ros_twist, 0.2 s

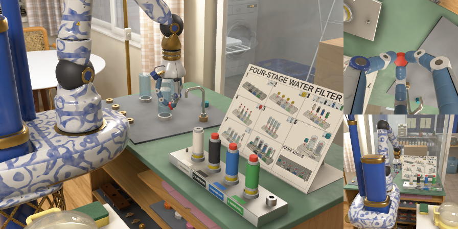R 357 -62 178, -1 2 -100, 16 99 1, 16, tips 0 -16 146, 14 8 146, -14 8 146. Base. Camera -338 -1121 659, 51 77 -38, 83 -55 -1

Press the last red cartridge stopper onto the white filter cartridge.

twist: {linear: {x: -0.005, y: -0.230, z: 0.044}, angular: {x: 0.02, y: -0.01, z: -0.58}}
gripper: {position: 0.001}
thumb: {thumb_x: 0.000, thumb_y: 0.000, thumb_z: 0.000}
index: {index_x: 0.000, index_y: 0.000, index_z: 0.000}
middle: {middle_x: 0.000, middle_y: 0.000, middle_z: 0.000}
cmd_vel: {linear: {x: 0.000, y: 0.000}, angular: {z: 0.00}}
